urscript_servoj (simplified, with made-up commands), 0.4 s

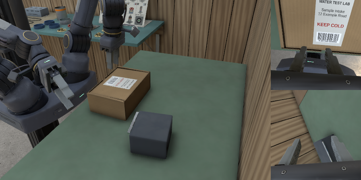R joints -1 -4 18 134 81 -38 19, 451 -225 174, 83 -20 -52, -48 23 -85, 60. L joints -18 22 15 96 -19 79 46, 386 70 146, -11 -1 -99, 11 -99 0, 36. Torso joints 388. Base. Camera 892 -554 525, -46 71 -54, 85 52 -4
right: servoj([-0.0111, -0.0630, 0.3174, 2.3348, 1.4081, -0.6621, 0.3294])
right: rq_move(116)
left: servoj([-0.3195, 0.3838, 0.2580, 1.6742, -0.3238, 1.3860, 0.8108])
left: rq_move(171)
set_torso([0.388])
set_base([0.000, 0.000, 0.0000])

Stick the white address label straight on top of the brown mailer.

right: servoj([-0.0110, -0.0614, 0.3174, 2.3344, 1.4073, -0.6628, 0.3302])
left: servoj([-0.1634, 0.2052, 0.1970, 1.7062, -0.3155, 1.4635, 0.5619])
left: rq_move(71)
set_base([0.000, 0.000, -0.0004])
